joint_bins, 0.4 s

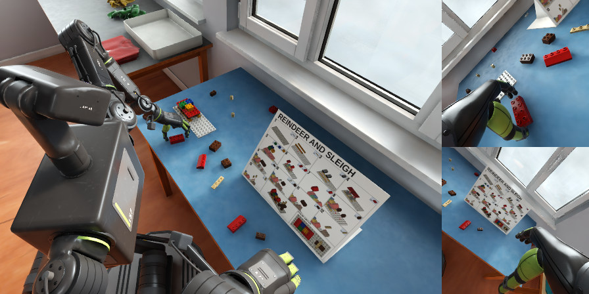R joints 108 72 -69 121 103 -84 19, 380 -243 337, 0 0 -100, 83 56 0, 96, tips 15 -12 123, 21 106 124, 4 106 125, -13 107 122, -28 104 102. L joints 42 128 -108 139 -29 -21 119, 163 449 25, 1 0 -100, -97 -23 -1, 74, tips 15 -3 124, 24 -91 126, 6 -91 125, -10 -40 66, -21 -39 60. Torso joints 327. Base. Camera 316 -372 875, 3 66 -75, 100 -8 -2

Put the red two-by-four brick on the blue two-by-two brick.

128 128 128 128 128 128 128 255 128 128 128 128 128 128 128 128 128 128 128 128 128 128 128 130 127 125 127 126 127 128 122 128 126 128 128 133 128 128 132 128 128 128 128 128 128 128 128 128 128 128
